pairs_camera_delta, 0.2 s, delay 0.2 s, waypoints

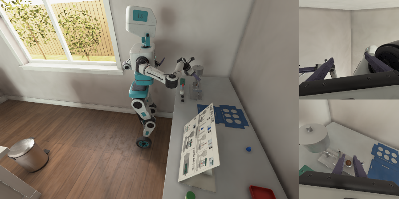R 457 -196 1274, 73 48 49, 16 58 -80, 32. L 100 -486 1467, 35 -34 -87, -80 -60 -9, 128. Base. Camera 823, -6 -80 -60

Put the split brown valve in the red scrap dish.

R: position x=+4 y=+0 z=-2 rotation rx=+0.3 ry=+1.4 rz=+0.5 | L: position x=+1 y=+0 z=+0 | base forward=+0 left=+0 turn_left=+0.0
